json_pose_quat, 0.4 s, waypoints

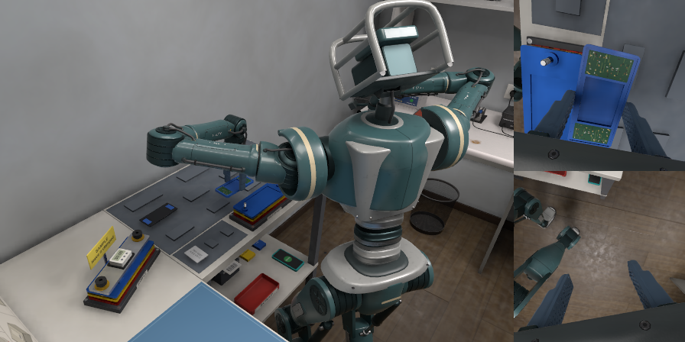R 308 -210 188, 0 0 -100, 82 -57 0, 69. L 354 279 107, 1 1 -100, 89 45 1, 59. Base. Camera -693 607 849, 79 -30 -54, -35 -94 2
{"right": {"position": [0.308, -0.210, 0.188], "rotation": [0.000, 0.886, 0.463, -0.001], "gripper": 0.069}, "left": {"position": [0.354, 0.279, 0.107], "rotation": [0.001, 0.526, 0.851, 0.005], "gripper": 0.059}, "base": [0.000, 0.000, 0.000]}

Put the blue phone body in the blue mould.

{"right": {"position": [0.308, -0.210, 0.189]}, "left": {"position": [0.321, 0.197, 0.093], "rotation": [-0.001, 0.505, 0.863, 0.003], "gripper": 0.054}}
